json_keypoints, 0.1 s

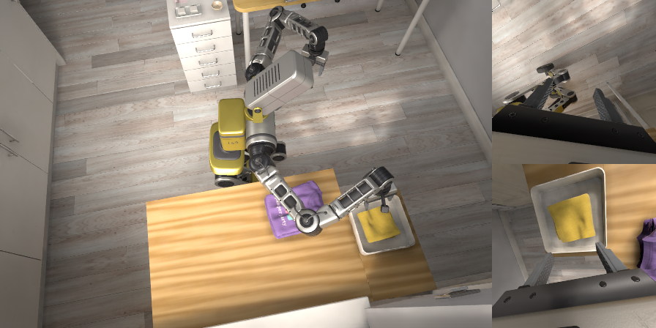R 493 -373 181, 22 -11 -97, -96 -22 -19, 80. L 301 264 202, 0 0 -100, 87 -50 0, 77. Base. Camera 20 -754 1459, -3 40 -91, 100 -3 -4
{"right": {"points": [466.3, -359.9, 297.7, 540.6, -361.5, 191.1, 445.0, -383.6, 171.7]}, "left": {"points": [301.5, 264.1, 322.3, 343.1, 240.1, 202.1, 258.9, 288.2, 202.5]}, "base": [0.0, 0.0, 0.000]}

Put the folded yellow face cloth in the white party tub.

{"right": {"points": [473.1, -319.6, 301.3, 550.2, -324.6, 193.5, 442.1, -352.9, 176.7]}, "left": {"points": [301.6, 264.4, 322.2, 348.1, 237.5, 202.1, 254.3, 291.1, 202.4]}, "base": [-0.2, 0.0, 0.000]}
